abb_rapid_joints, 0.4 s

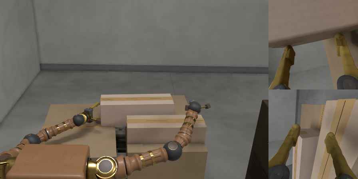R joints 121 77 80 56 100 51 -107, 554 -710 1087, 86 -13 -50, -49 9 -87, 57. L joints 76 0 109 61 10 33 -27, 716 -121 968, 86 -48 -17, -21 -2 -98, 90. Torso joints 278. Camera -1067 -361 1983, 90 0 -43, 1 -100 1
T_ROB_R: MoveAbsJ [121.4,77.1,79.7,55.7,100.3,51.4,-106.7], vmax, fine, tool0;
T_ROB_R: g_MoveTo 57.4;
T_ROB_L: MoveAbsJ [75.6,-0.1,109.4,61.1,10.5,33.5,-26.8], vmax, fine, tool0;
T_ROB_L: g_MoveTo 90.0;
Set_torso [278.3];

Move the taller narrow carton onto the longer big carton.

T_ROB_R: MoveAbsJ [121.4,89.9,78.3,64.0,93.8,44.2,-103.4], vmax, fine, tool0;
T_ROB_L: MoveAbsJ [78.0,-9.6,108.6,47.5,9.7,28.9,-25.9], vmax, fine, tool0;
